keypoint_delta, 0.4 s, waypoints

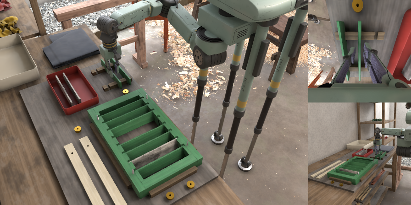R -199 896 1117, 0 100 0, -85 0 -52, 22. Base. Camera 981, 0 71 71, 100 0 0

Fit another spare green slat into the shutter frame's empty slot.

R498526503500499500500499500 B500500500
